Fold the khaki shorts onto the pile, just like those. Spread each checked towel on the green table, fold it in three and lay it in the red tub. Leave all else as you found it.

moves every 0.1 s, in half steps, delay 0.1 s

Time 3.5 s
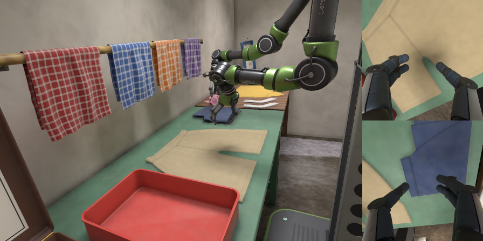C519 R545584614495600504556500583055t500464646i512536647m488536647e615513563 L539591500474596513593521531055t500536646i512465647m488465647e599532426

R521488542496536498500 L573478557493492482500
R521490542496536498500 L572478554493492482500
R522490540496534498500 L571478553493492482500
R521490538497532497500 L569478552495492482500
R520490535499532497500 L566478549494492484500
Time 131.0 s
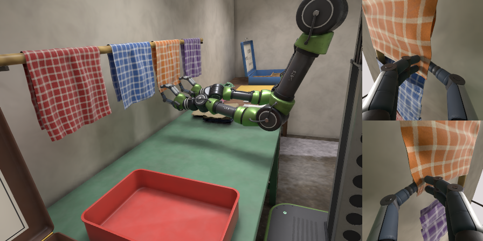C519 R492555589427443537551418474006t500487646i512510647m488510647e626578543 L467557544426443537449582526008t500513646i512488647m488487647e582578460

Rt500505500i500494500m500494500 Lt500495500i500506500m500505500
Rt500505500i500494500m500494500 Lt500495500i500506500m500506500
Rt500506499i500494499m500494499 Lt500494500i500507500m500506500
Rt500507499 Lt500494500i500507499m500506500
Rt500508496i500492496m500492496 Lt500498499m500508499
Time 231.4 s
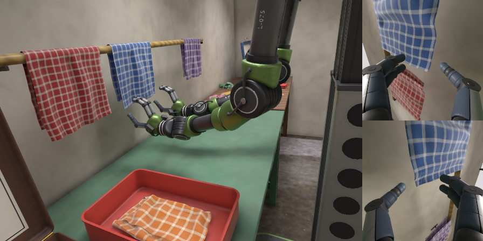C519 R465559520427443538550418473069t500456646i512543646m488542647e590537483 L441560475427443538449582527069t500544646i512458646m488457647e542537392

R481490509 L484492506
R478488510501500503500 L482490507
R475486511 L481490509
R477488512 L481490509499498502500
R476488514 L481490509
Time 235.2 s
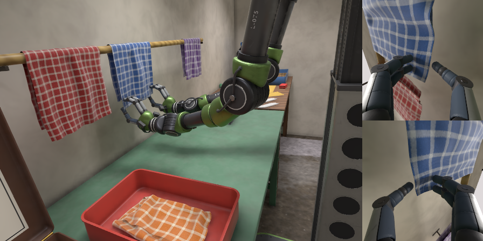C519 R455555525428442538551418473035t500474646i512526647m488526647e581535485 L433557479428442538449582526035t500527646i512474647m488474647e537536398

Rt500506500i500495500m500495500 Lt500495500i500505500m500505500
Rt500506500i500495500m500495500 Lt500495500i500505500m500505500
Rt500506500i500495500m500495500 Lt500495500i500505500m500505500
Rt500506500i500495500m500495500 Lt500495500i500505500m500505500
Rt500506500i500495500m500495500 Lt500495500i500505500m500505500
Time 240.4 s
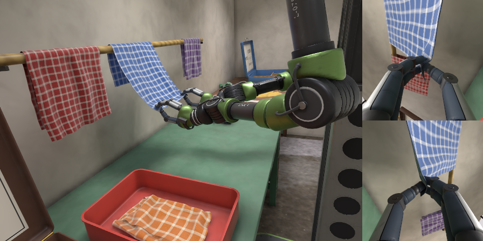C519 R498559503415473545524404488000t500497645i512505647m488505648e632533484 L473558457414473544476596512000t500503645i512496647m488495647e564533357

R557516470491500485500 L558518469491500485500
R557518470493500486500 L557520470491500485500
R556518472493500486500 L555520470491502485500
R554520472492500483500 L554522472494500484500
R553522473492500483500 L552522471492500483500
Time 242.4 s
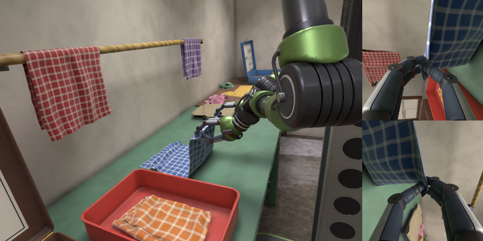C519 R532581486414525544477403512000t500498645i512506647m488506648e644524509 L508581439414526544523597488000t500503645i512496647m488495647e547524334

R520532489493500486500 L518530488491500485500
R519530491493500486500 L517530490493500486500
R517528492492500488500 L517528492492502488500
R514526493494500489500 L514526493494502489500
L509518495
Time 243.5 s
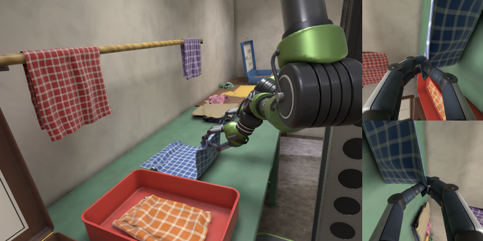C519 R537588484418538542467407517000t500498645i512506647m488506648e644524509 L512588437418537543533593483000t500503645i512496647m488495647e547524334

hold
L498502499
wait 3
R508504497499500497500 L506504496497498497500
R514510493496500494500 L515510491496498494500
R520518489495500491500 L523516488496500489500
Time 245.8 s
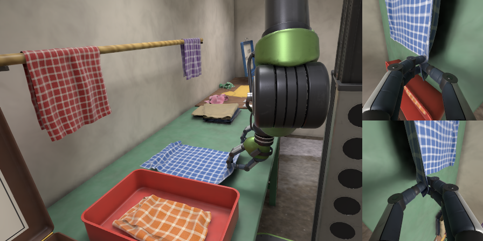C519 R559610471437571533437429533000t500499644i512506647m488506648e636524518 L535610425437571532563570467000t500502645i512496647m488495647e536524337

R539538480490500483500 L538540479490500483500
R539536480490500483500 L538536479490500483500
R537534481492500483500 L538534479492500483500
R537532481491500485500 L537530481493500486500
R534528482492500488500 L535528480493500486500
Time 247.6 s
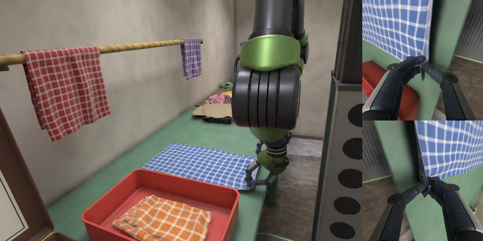C519 R573622464452584525426445539000t500497643i512509646m488508646e629525520 L548622417452584525575554462000t500504643i512494645m488493645e530525341

Rt500480502i500514501m500515501 Lt500519502i500484501m500485501
Rt500492501i500506501m500507500 Lt500507500i500493500m500494500
Rt500499500m500502500 Li500498500
Rm500499500 Lt500499500
Lt500499500
Li500501500
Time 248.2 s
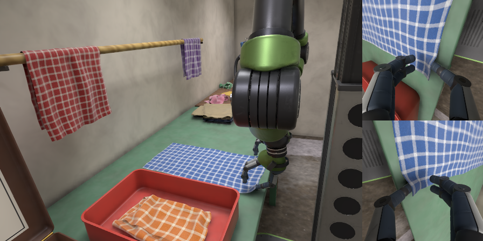C519 R573622464451584525426445539029t500477645i512522647m488522647e629525520 L548622417452584525575554462028t500523645i512478646m488478646e530525341

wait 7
R506500496 L508500497
R515500491 L514500493
R521498487 L522498490500502500500
R525496487501500498500 L525496487499502497500
R525492487498500495500 L526492485496502494500
R525486487495500487500 L524488485494500489500
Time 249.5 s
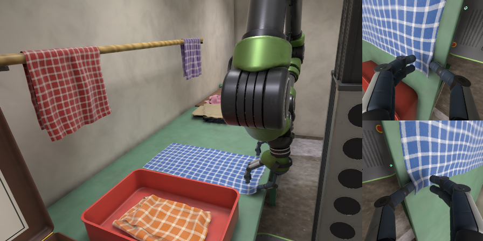C519 R576622463452584525426445539029t500477645i512522647m488522647e624525524 L552622416452584525575554461028t500523645i512478646m488478646e525525344

R525478489489500480500 L522478486489500480500
R521470492486500472500 L518472488485500474500
R511472496483500469500 L509470495481500468500
R500476500481500463500 L498476499480500465500
R490482507479500462500 L489482504481500463500
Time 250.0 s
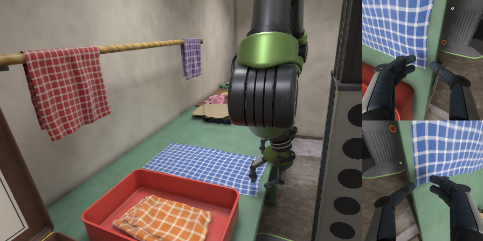C519 R580618461466592519418461542029t500477645i512522647m488522647e635524518 L555618414466592517581539457028t500523645i512478646m488478646e536524337

R485486509479500462500 L484486506482500461500
R480492511480500467500 L483492510483500464500
R480500511482500470500 L480500511484500467500
R482508512485500474500 L480508511485500474500
R484516511488500477500 L481514509487500479500
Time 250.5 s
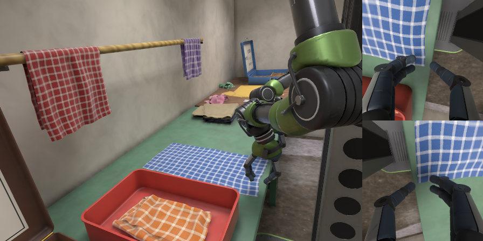C519 R578616462488599506412487546029t500477645i512522647m488522647e643528495 L553616414489599506588512453028t500523645i512478646m488478646e560528342

R488514508 L487512505493500486500
L493508501
R499502502500500496500
R500500500 L500502500
hold
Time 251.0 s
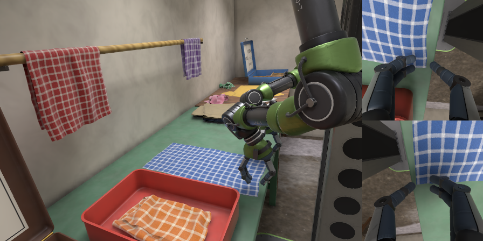C519 R576618464497600502411496546029t500477645i512522647m488522647e640530490 L551618415497600502588503453028t500523645i512478646m488478646e563529347

hold
R499512497498502499500 L496512500498500499500
R497524497497504497500 L490524498497502497500
R496534494497506497500 L488536497495502496500
R496536494498506495500 L486538496495502496500
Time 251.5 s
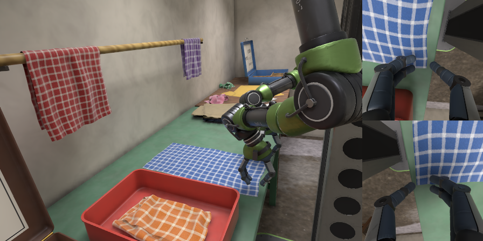C519 R576620463498600501412498547029t500477645i512522647m488522647e638531490 L550620415498600501588502453028t500523645i512478646m488478646e564530349

R498528495 L490528498497502497500
hold
hold
hold
hold
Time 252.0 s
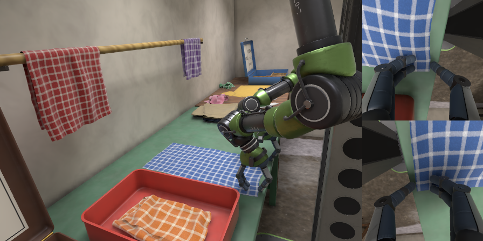C519 R576624462500600500413500549029t500477645i512522647m488522647e636532489 L549624415500600500588500452028t500523645i512478646m488478646e564531352

hold
R500502500 L500502500
hold
R500504500 L500504500
R500504500 L500504500
R500504500 L500506500
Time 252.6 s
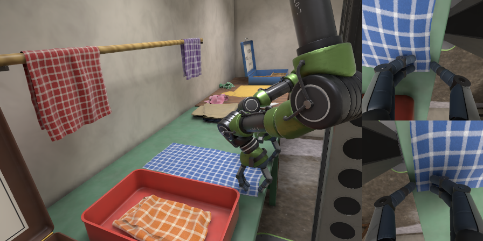C519 R576625462500600500413500549029t500477645i512522647m488522647e636532489 L549625414500600500588500452028t500523645i512478646m488478646e564531352

R500504500 L500506500
R500504500 L500506500
R500506500
L501504498
hold
Rm500501500
Li500499501m500500501
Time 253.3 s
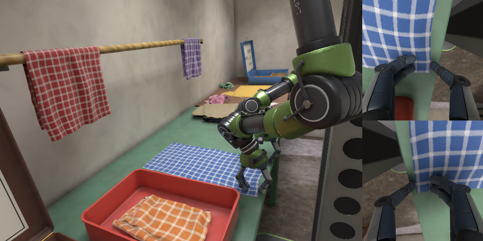C519 R575626462500600501413499549028t500477645i512522646m488521646e635532489 L548626415500600500588500452028t500523645i512479646m488478646e564532353

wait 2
R500502500t500504500i500495500m500496500 L500504500t500495500i500504500m500504500
R497502501 L497504501i500505500m500505500
R494502504t500504500 L495504502t500495500
R493502506t500504500i500495500m500496500 L492502503t500495500i500504500m500504500
R493502506t500504500i500496500 L492504503t500495500i500504500m500504500
R491502505t500504501i500496501m500497501 L492504503t500495500i500504500m500504500
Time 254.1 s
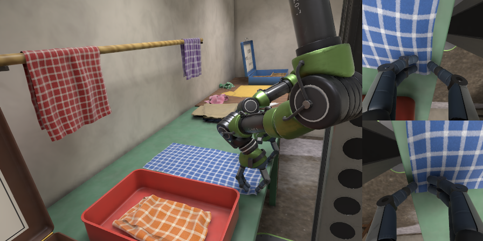C519 R574626463500600500413500549017t500482645i512516646m488516646e635532488 L547626415500600500588500452015t500517645i512484646m488484646e564532354

R491504505t500504500i500496500m500497501 L492504503t500495500i500504501m500503501
R491504505t500505500i500496500m500497501 L491504505t500495500i500504501m500503501
R490504507t500506500i500495500m500496500 L489504504t500495500i500504500m500504500
R490504507m500496500 L489504504t500495500i500505500m500504500
R491504505t500505500i500496500m500496500 L491504505t500495500i500504500m500504501
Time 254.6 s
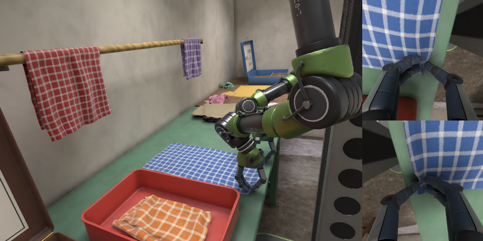C519 R573626464500600500413500549005t500488646i512509646m488510646e633533487 L546626416500600500588500452002t500510645i512491646m488490646e564532355

Rt500506499i500495500m500496500 Lt500495500i500504500
Rt500506499i500495500m500496500 L495504502t500494499i500505500m500504500
R497502501t500502499i500495500m500495500 Lt500498499i500506500m500506500
R497504501i500499500m500495500 L497504501i500507500
Rm500494499 Li500502499m500507499
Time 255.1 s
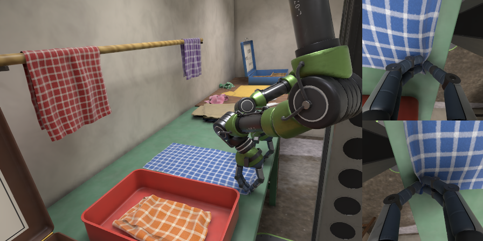C519 R572625464500600500413500549000t500489646i512506647m488506647e633533486 L545625416500600500588500452000t500510647i512494648m488494647e564533356

Rt500507497i500495498m500495498 Lt500489496i500506497m500506497
Rt500519491i500486493m500488493 L501504498t500477489i500515492m500514492
Rt500528483i500477488m500480488 Lt500468481i500524487m500522487
Rt500531480i500475486m500477486 Lt500466478i500526485m500524486
hold
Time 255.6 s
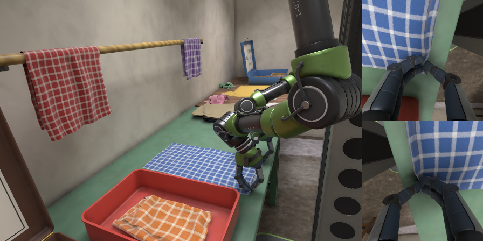C519 R572626464500600500413500549000t500490645i512505646m488505646e633533486 L545625417500600500588500452000t500509646i512494647m488496647e564533356

hold
Rt500529482
hold
R500500500 L500500500
R497494503500500504500 L497494501500500504500
R494486504503500508500 L492488503503500508500
R490480507506500511500 L489480506506500511500
R490476509508498512500 L486474507508500512500
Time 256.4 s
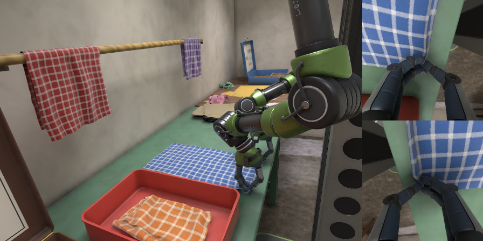C519 R571624465498600501413497549000t500492644i512504646m488503645e634532487 L544624417498600501588502452000t500509646i512494647m488496647e564532354

R487472510507498514500m500483490 L485470509509502515500
R484468511508498517500m500485491 L483470508508502517500
R482466512508500517500 L483468510510502517500
R481466513510500517500 L480466511510500517500
R476464514509500515500 L477464512509500515500
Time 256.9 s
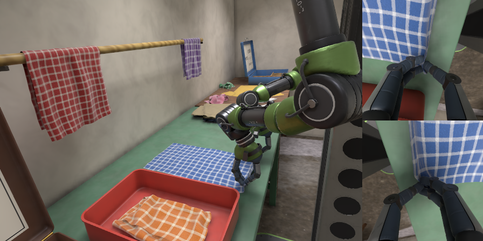C519 R568619467487599506413486548000t500494643i512504646m488497643e639531489 L541619419488599507586514452000t500509646i512495647m488496646e565530350

R476462514509500515500 L476464514507500514500
R474462515508500512500 L473462516507500514500
R473460516508500512500 L471462516507500514500
R470460518507500514500 L470460518507500514500
R470460519507500514500 L468460519507500514500
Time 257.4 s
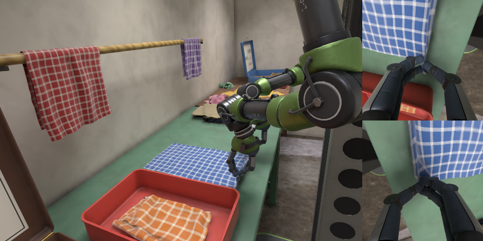C519 R562611470478597512415475547000t500494643i512504646m488497643e641530489 L536611422478597512585525453000t500509646i512495647m488496646e566529348

R467462520507500514500 L467460520507500514500
R466462522508500512500 L465462520508500512500
R463462523508500512500 L462462522508500512500
R461460524506500511500 L461462524506500511500
R458460525507500510500 L458460525504500511500
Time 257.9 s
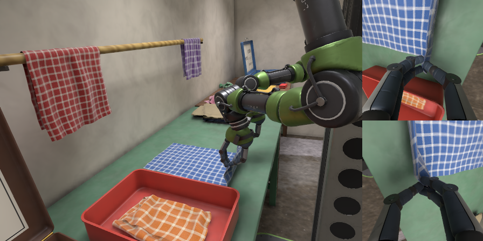C519 R556603474470594516418466546000t500494643i512504646m488497643e641530487 L529603426470594517582534454000t500509646i512495647m488496646e567530349

R456462526505500509500 L456462526505500509500
R453466527505500509500 L455466528505500509500
R452472529505500509500 L453472527503500508500
R454484530 L453484527502500505500
R452496529502500501500 L453496527
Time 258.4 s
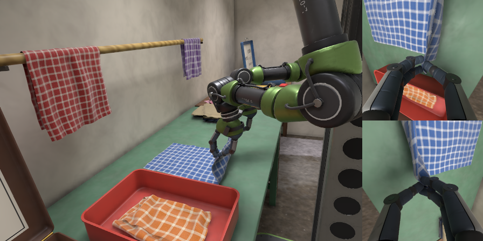C519 R546597479464592519420460544000t500494643i512504646m488497643e637532484 L520597432465591519580540455000t500509646i512495647m488496646e567532354

R452510529499500497500 L450510528499500497500
R452520529498500495500 L450520528498500495500
R452528529496500494500 L450528528496500494500
R453532527496500494500 L453532527496500494500
R456534526497500492500 L456534526494500493500
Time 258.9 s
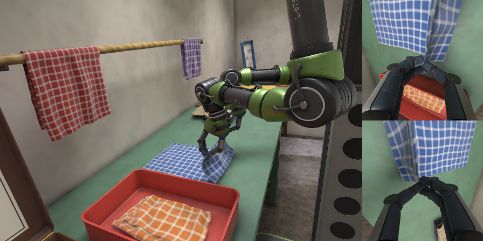C519 R537599485466592518419462545000t500494643i512504646m488497643e626535480 L510599437467592519581538455000t500509646i512495647m488496646e563535366

R458534525495500491500 L458534525495500491500
R462536522495500491500 L462536522493500490500
R464536521493500490500 L464536521493500490500
R467538520494500489500 L467538520493500490500
R470538519494500489500 L468538519493500490500
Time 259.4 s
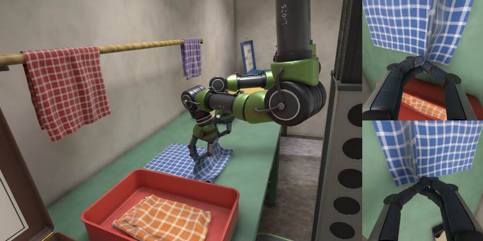C519 R529607490472595515417468546000t500494643i512504646m488497643e613537480 L502607442472595515583531454000t500509646i512495647m488496646e556538377

R470538518496500489500 L470538518496500489500
R473538516495500491500t500526484 L471538516495500491500
R473536516495500491500 L474536515495500491500t500468479
R476534515495500491500 L474534515495500491500
R476532514495500491500 L476532514495500491500
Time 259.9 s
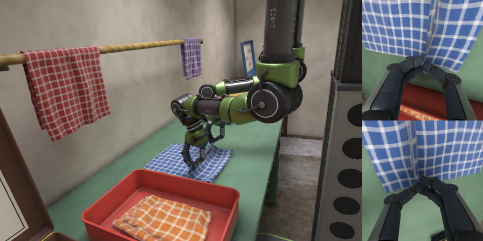C519 R523615493479597511415476547000t500494643i512504646m488497643e602538481 L496615445479597511585524453000t500509646i512495647m488496646e549538386

R478530514495500491500 L476530514495500491500
R479528513495500491500 L479528513495500491500
R480526511495500491500 L480526511495500491500
R483526510495500491500 L483524510495500491500
R485522509 L486522507
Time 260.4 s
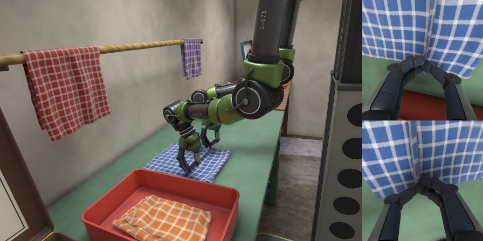C519 R518621496485599508414483548000t500494643i512504646m488497643e591537483 L491621448485599508586517452000t500509646i512495647m488496646e541537393

R490514507 L491514505497500497500
R497506503499500497500
L500502500
hold
hold
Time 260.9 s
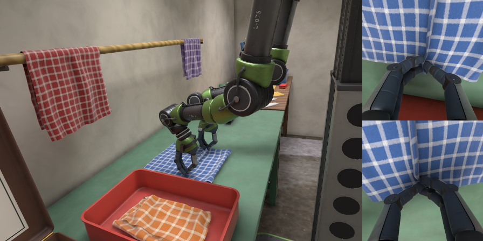C519 R517623497488599506413486548000t500494643i512504646m488497643e588537484 L490623449487599507586514452000t500509646i512494647m488496646e539537396

hold
R499500502t500525484m500486491 L498500499t500468480i500525486m500523487
R497500503t500516490i500487492m500495496 L497500501t500478487i500516491m500513492
R497500503t500497499i500505499m500512502 L495498502t500499496i500497497m500495498
R497498503t500483502i500517501m500519503 L494498504t500513499i500484499m500483500
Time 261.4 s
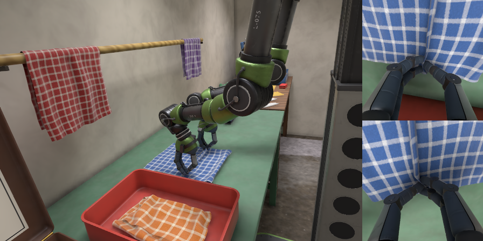C519 R516623497488599506413486548000t500494643i512505645m488501643e587537484 L489623449487599507586514452000t500509645i512494646m488494646e538537396

R495498502t500480503i500519501m500520503 L494498504t500517501i500482501m500481501
R494498504i500515501m500516502 L494498504t500515502
R494498504t500494501i500507500 L495498502t500506501i500494501m500493501
R494498504i500502500 L495498502m500499500
R495496502 L495498502
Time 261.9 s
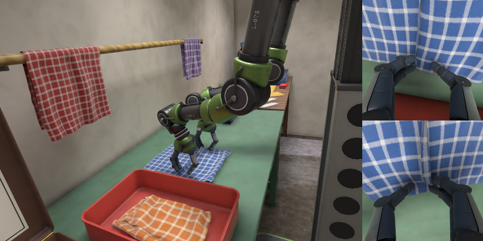C519 R515623498488599506413486548030t500475646i512524646m488522646e586536485 L488623450487599507586514452030t500524646i512477647m488477647e537536397

R495498502 L495498502
R494498504 L494498504
R490498507 L491498505
R488498508501500503500 L488498508
R485498509 L485498509
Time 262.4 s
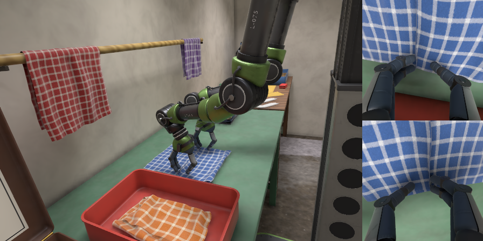C519 R513623499488599506413486548030t500475646i512524646m488522646e584536485 L486623451487599507586514452030t500524646i512477647m488477647e536536398

R484498511 L483498510502500501500
R482496512503500503500 L483496510
R479496513 L480496511
R477496512503502503500 L476494514503500503500
R476494514503502503500 L474494515
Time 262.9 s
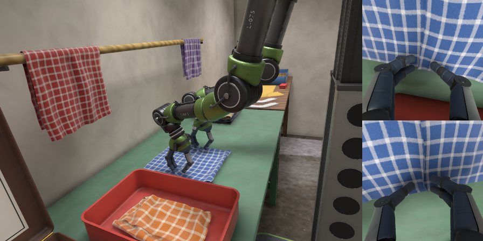C519 R509623501486599508414484548030t500475646i512524646m488522646e581535486 L482623453487599507586515452030t500524646i512477647m488477647e533535401

R476490515502500505500 L476492515504500506500
R482484512504500506500 L482486512504500506500
R490478507505500509500 L489476506505500509500
R500462500507500510500 L498462499506500511500
R509452495508500512500 L507450494506500511500
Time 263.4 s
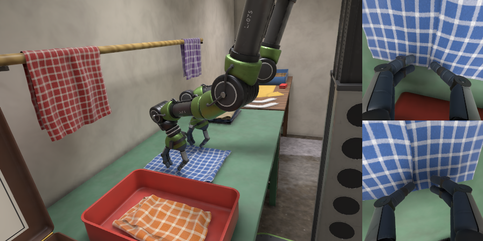C519 R505619503482598510415479548030t500475646i512524646m488522646e581535486 L478619455482598510585521452030t500524646i512477647m488477647e533535401

R515454491 L516454489506500511500
R524466486503500508500 L522466486
R532478481502500505500 L533480480
R542486475 L542486475503500503500
R553490469503500503500 L551490468
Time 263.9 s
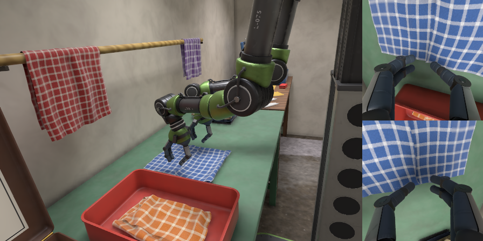C519 R510613501477596513416473547030t500475646i512524646m488522646e591537484 L483613453477597513584526453030t500524646i512477647m488477647e540537394

R560492463 L560490463
R565494463 L564492460501500503500
R565494463501500503500 L565494463
R561496466 L559498465
R556500468498500499500 L554500467
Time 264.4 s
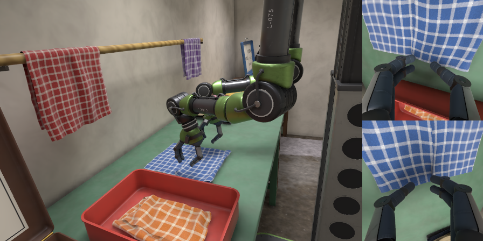C519 R522612494475596514416471547030t500475646i512524646m488522646e605538481 L494611446476596514584528453030t500524646i512477647m488477647e550538384

R550504472498500495500 L551502470498500495500
R547506473497500492500 L547506473497500492500
R544510474495500491500 L544510476495500491500
R541512477495500491500 L542514475493500490500
R540516478493500490500 L538514478495500491500
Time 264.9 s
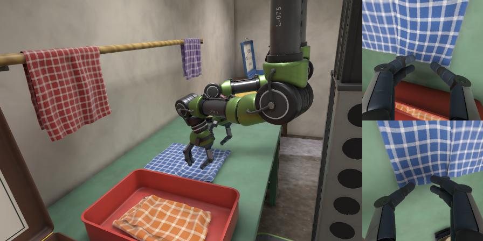C519 R531613489479597512415476547030t500475646i512524646m488522646e612538480 L503613440480597512585523453030t500524646i512477647m488477647e555538378

R538518479495500491500 L538516478495500491500
R535518480495500491500 L536518479495500491500
R532516481496500494500 L532518481
R530516482496500494500 L529516484496500494500
R526516485496500494500 L526514485496500494500
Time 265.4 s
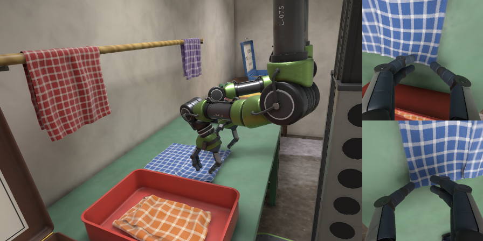C519 R538617485484598509414482548030t500475646i512524646m488522646e614537480 L510616436485598508586518452030t500524646i512477647m488477647e557537376

L518510488
R511506494
hold
hold
hold
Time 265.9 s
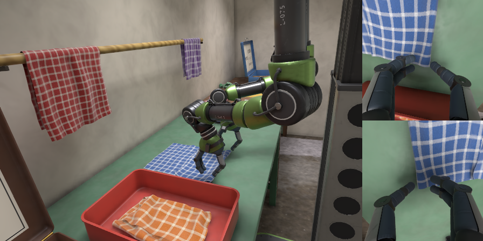C519 R540618484486599508414484548030t500475646i512524646m488522646e615537480 L512618435487599507586515452030t500524646i512477647m488477647e557537375

hold
R499510502496500494500 L502510501497498492500
R499520506491500485500 L501522503493498486500
R499528508489498480500 L501530503489498480500
R499530508487498479500 L500532504489500480500
R499522506491498485500 L501524503492500483500
R500512504495500491500
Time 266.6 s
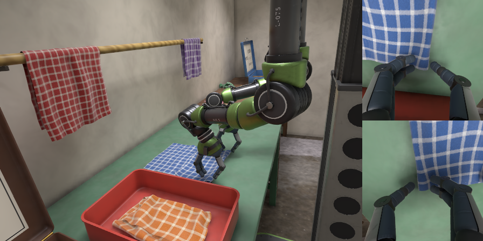C519 R540622485496600502412496548030t500475646i512524646m488522646e606538480 L512622435497600502588504452030t500524646i512477647m488477647e552538382

R502504501
hold
hold
hold
hold
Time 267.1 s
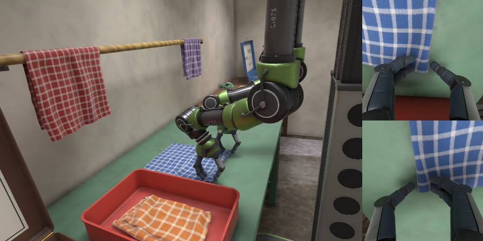C519 R540623485499600500412499548030t500475646i512524646m488522646e605538481 L513624435500600501588501452030t500524646i512477647m488477647e551538383

R500500500 L502502501
R503502499
R503504499 L503504499
R503504499 L503504499
R501504498 L501506498
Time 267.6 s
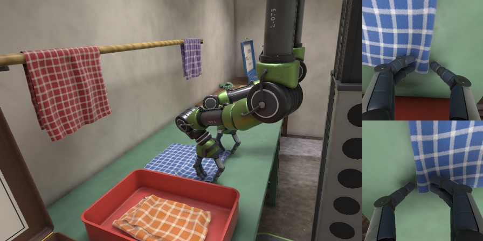C519 R540624485499600501412499548030t500475646i512524646m488522646e605538481 L513624436500600501588501452030t500524646i512477647m488477647e551538383

R500504500 L501506498
R500506500 L501506498
hold
R503504499 L502502501
hold
